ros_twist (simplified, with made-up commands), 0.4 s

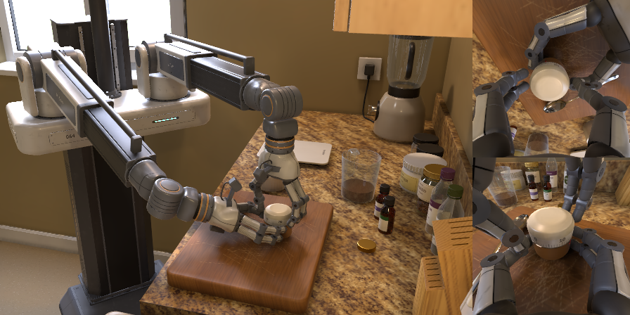R 730 138 53, 32 88 -34, 94 -34 1, 55, tips 0 -36 145, 12 37 146, -12 36 146. L 732 144 84, 0 0 -100, -93 -37 0, 70, tips 0 43 145, 12 -43 147, -12 -44 146. Camera 1478 -377 606, -80 45 -40, 49 87 0

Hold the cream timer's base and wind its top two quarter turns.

right_twist: {linear: {x: 0.000, y: -0.001, z: 0.000}, angular: {x: 0.00, y: 0.00, z: 0.00}}
right_gripper: {position: 0.040}
right_thumb: {thumb_x: 0.000, thumb_y: 0.000, thumb_z: 0.000}
right_index: {index_x: 0.000, index_y: 0.000, index_z: 0.000}
right_middle: {middle_x: 0.000, middle_y: 0.000, middle_z: 0.000}
left_twist: {linear: {x: 0.001, y: -0.001, z: 0.004}, angular: {x: 0.01, y: 0.00, z: 0.32}}
left_gripper: {position: 0.070}
left_thumb: {thumb_x: 0.000, thumb_y: 0.000, thumb_z: 0.000}
left_index: {index_x: 0.000, index_y: 0.000, index_z: 0.000}
left_middle: {middle_x: 0.000, middle_y: 0.000, middle_z: 0.000}
